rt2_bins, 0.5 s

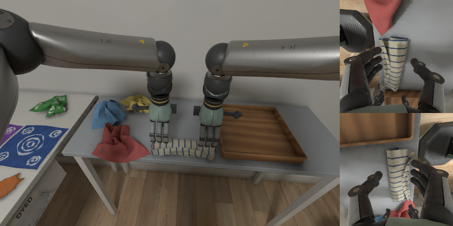R 565 -91 81, 0 0 -100, -100 1 0, 64, tips 0 -42 145, 23 40 147, 0 40 147, -23 41 147. L 568 77 82, 0 0 -100, 100 -1 0, 66, tips 0 43 145, 23 -41 147, 0 -41 147, -23 -41 146. Base. Camera 140 8 551, 75 7 -66, 9 -100 0

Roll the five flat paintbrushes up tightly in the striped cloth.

0 140 125 112 127 129 120 142 128 129 128 128 127 128 128 127 128 128 126 128 143 114 111 129 128 120 138 128 126 128 128 130 128 128 130 128 128 130 128 128 128 128
